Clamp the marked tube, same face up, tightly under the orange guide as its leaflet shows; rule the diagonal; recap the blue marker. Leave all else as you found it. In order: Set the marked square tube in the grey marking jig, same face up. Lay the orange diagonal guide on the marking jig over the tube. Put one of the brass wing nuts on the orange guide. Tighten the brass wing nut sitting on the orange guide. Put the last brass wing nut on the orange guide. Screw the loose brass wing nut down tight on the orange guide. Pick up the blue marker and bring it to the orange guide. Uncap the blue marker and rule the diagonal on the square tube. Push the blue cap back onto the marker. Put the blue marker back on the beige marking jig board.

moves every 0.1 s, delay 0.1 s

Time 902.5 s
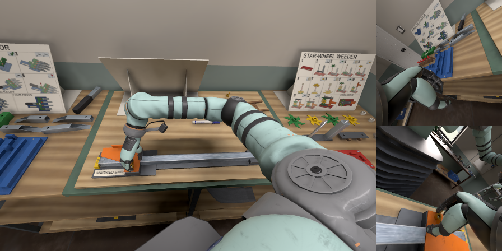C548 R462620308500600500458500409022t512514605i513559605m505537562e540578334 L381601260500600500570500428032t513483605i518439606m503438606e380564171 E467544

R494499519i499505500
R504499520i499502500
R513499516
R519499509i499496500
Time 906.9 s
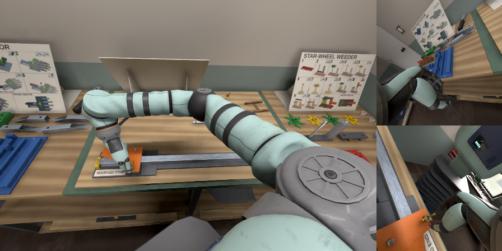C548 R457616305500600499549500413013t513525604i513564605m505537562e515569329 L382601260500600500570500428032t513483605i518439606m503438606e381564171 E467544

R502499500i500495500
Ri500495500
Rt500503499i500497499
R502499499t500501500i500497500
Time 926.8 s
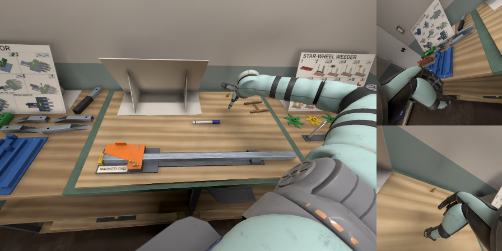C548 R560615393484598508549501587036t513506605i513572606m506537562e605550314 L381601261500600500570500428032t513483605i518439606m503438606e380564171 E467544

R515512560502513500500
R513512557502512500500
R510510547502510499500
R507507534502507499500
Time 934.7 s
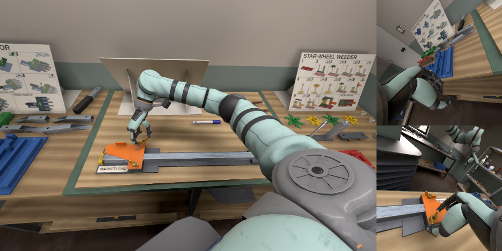C548 R463615330518597484435499424024t513514604i513563606m505538553e540576335 L381601260500600500570500428032t513483605i518439606m503438606e381564171 E467544

R491499494501492500500
hold
hold
hold
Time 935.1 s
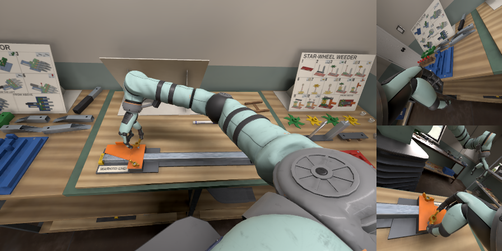C548 R459615328520597486445500417024t513514604i513563606m505538553e530574333 L382601260500600500570500428032t513483605i518439606m503438606e381564171 E467544

hold
hold
R501499500
R502499500
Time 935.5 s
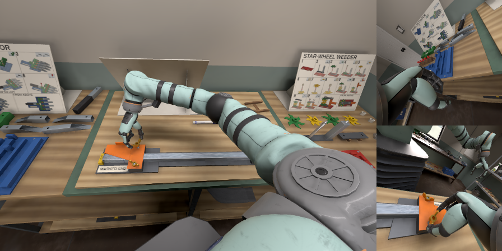C548 R458615328520597486444500417024t513514604i513563606m505538553e530574333 L381601260500600500570500428032t513483605i518439606m503438606e381564170 E467544

hold
hold
hold
R502503500503499501500
R502507500505497502500
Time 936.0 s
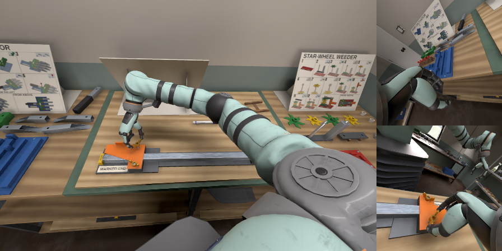C548 R459615328519597486444500417024t513514604i513563606m505538553e530574333 L381601260500600500570500428032t513483605i518439606m503438606e381564170 E467544

R502506500504498502500
R502503499
hold
R501500499
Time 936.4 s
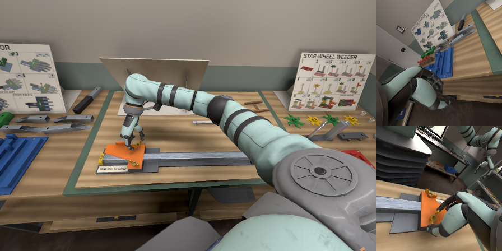C548 R459618328517598492446503416024t513514604i513563606m505538553e531576333 L381601260500600500570500428032t513483605i518439606m503438606e381564171 E467544

R500500498
hold
R500500498
hold
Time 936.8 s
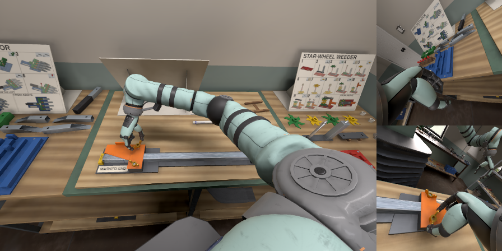C548 R458618328517598492446503416024t513514604i513563606m505538553e531576333 L381601260500600500570500428032t513483605i518439606m503438606e381564171 E467544

hold
R502500500500501500500
R503500500500507500500
R503499501500515500500
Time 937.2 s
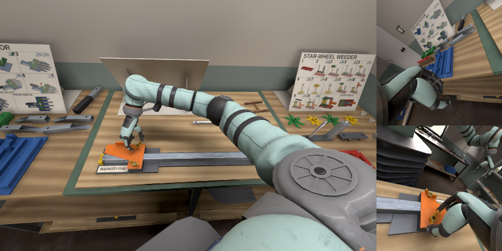C548 R458619327517598492446503416024t513514604i513563606m505538553e531576333 L381601260500600500570500428032t513483605i518439606m503438606e381564170 E467544

R502499501500518500500
R502499501500517500500
R503497501501512500500
R502495500501506500500
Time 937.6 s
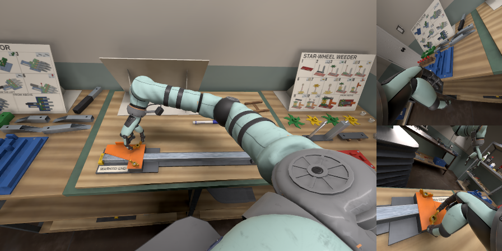C548 R458619328515598488428503431024t512514604i513563606m505538553e537578333 L381601260500600500570500428032t513483605i518439606m503438606e381564171 E467544

hold
Rt504511499i501487497
hold
hold
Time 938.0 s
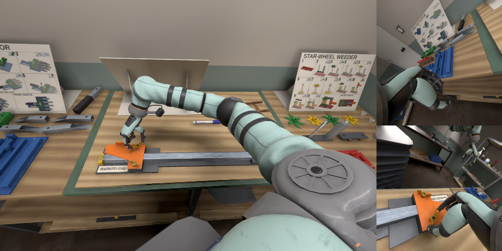C548 R459618328515598488424503435023t512515604i513563606m505538553e539578334 L381601260500600500570500428032t513483605i518439606m503438606e381564170 E467544

R502498499
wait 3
Rt501507499i501492499
Rt500501500i500499500
Rt500499500i500501500
Rt500498500i500501500
Rt500498500i500502500
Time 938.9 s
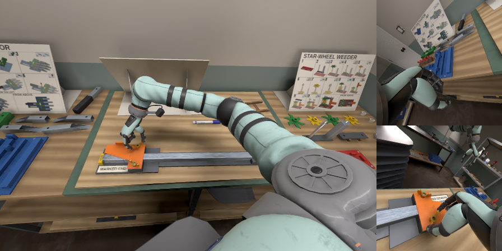C548 R459618328515598488424503435025t512514605i512565606m505538553e539578334 L381601260500600500570500428032t513483605i518439606m503438606e381564170 E467544

R501499500t500497500i500502500
Rt500495500i500506500m500499503
Ri501504500m500499506
Rt501498500m500498506
Rm500500505
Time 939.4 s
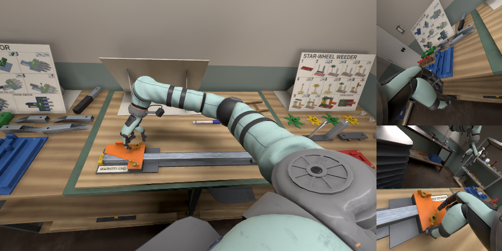C548 R459618328515598488424503435032t512509605i512570606m506537556e539578334 L381601260500600500570500428032t513483605i518439606m503438606e381564171 E467544

R504499498501500502500m500500504
R512501496504500506500
R517502496506500507500t500504500i500496500m500500502
R515501500
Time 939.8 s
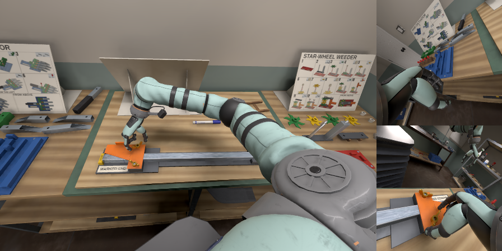C548 R461619327511599490424502435032t513509605i513570606m505536561e543579334 L381601260501600500570500428032t513483605i518439606m503438606e381564171 E467544

R507500503502498503500t500504500i500496500
R496500504504492506500t500502500
R489500505505488507500t500506499i500494499m500500499
R488499509503486504500t499500500i500499500m500500501
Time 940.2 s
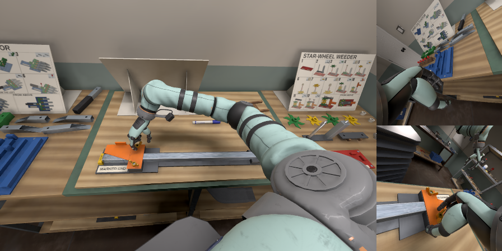C548 R463619328503600497428500431026t513512605i513566606m505536562e547581333 L381601260500600500570500428032t513483605i518439606m503438606e381564171 E467544

R491498514502486501500t500504499i500495499m499500500
R496498518501487501500t500499500i499501500m500500501
R503499519500487500500
R510499516500487500500
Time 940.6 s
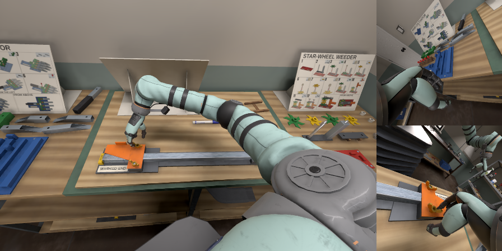C548 R458620334500600500444500417023t513516604i513566605m505536562e538580333 L381601261500600500570500428032t513483605i518439606m503438606e381564171 E467544

R516499509501486500500i500496500
R518498500501486500500i500494500
R516499492500487500500i501493500
R510499485500486500500i502493500
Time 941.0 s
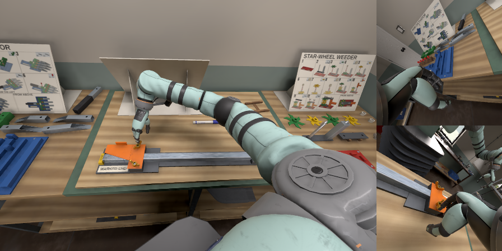C548 R463620338499600500460500409026t513514604i511569605m505536563e537578334 L382601260500600500570500428032t513483605i518439606m503438606e381564171 E467544

R502499481500486499500i502496500
R492500481500486499500
R484500486500486500500
R479499493500486500500i500504500
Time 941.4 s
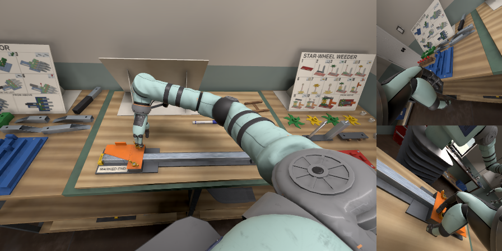C548 R464620331500600500482500402021t513514604i513559605m506536563e534577333 L381601260500600500570500428032t513483605i518439606m503438606e381564170 E467544

R478499501500486500500i500505500
R481499509501487500500i499506500
R487499515501488500500
R496498518501489500500i498500500
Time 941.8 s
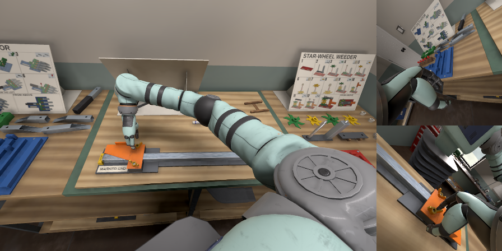C548 R455620332500600499503499400024t513514604i514566605m506536563e519574330 L381601260500600500570500428032t513483605i518439606m503438606e381564171 E467544

R506498517501492501500
R514498513501496501500i499495500
R520498506i500493500
R521499498i502492500
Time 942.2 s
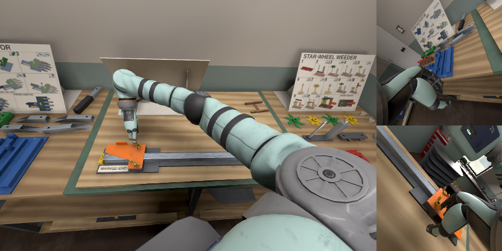C548 R456620338500600499515499401027t513514604i511570605m506536563e514571328 L382601261501600500570500428032t513483605i518439606m503438606e382564171 E467544

R519499490i502492500
R513500483i502495500
R504501480
R494500482i501502500
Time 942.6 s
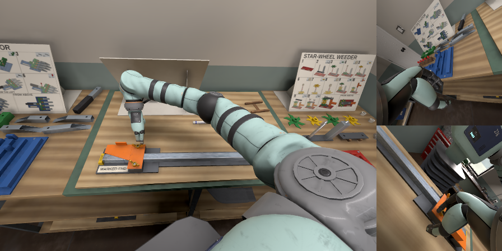C548 R462620335499600500515500401022t513514604i512559605m506536563e524573331 L382601260500600500570500428032t513483605i518439606m503438606e381564170 E467544

R487500486i500505500
R483500493i500506501
R482499501i499507501
R484499510i499506501
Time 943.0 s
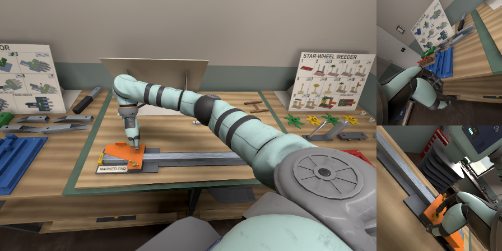C548 R458620330500600500515500401022t513514604i514561605m506536563e519574330 L381601260500600500570500428032t513483605i518439606m503438606e381564171 E467544

R491499515
R501498517i499499499
R509498516i499495499
R516499512501500500500i499493499
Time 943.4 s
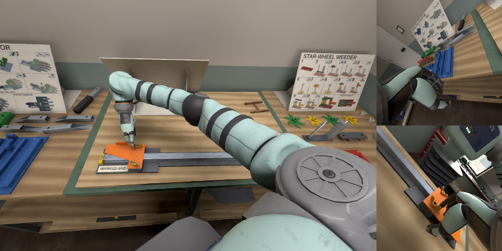C548 R454620335500600499515499401027t513514604i513571606m506536563e512571327 L381601261500600500570500428032t513483605i518439606m503438606e381564171 E467544

R520499505i500491500
R521499497i502492500
R519499489i502492500
R512500483i502495500
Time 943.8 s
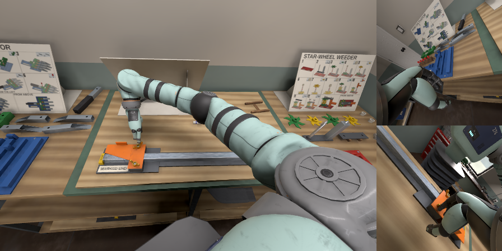C548 R459620338500600500515500401025t513514604i511567605m506536563e520572330 L382601260501600500570500428032t513483605i518439606m503438606e382564171 E467544

R503501480i501499500
R494501482i501503500
R487500487i500505501
R483500494i500507501
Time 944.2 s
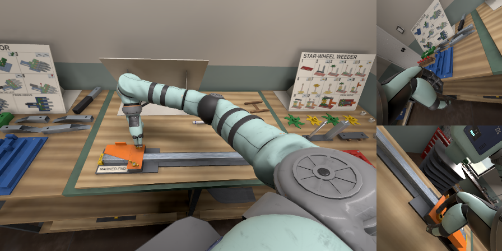C548 R461620331500600500515500401020t513514604i513557604m506536563e523574331 L381601260500600500570500428032t513483605i518439606m503438606e381564170 E467544

R482500502i499507501
R485499510i499505500
R492499515i499502500
R501499517i499498500
